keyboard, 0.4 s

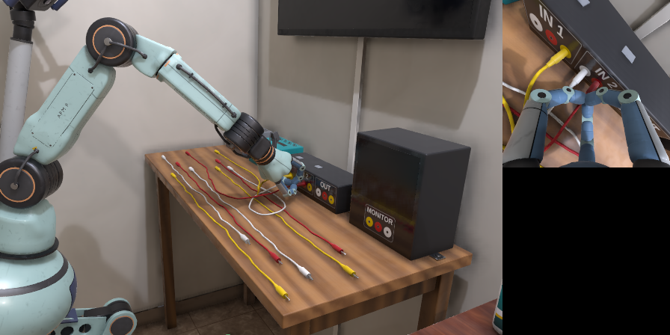R 122 401 1064, 55 69 46, 68 -5 -73, 0, tips 0 -9 133, 5 3 131, -7 6 134. Base. Camera 436, 0 31 95, 100 -1 0

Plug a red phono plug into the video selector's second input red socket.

> a7 r1 s3 z21
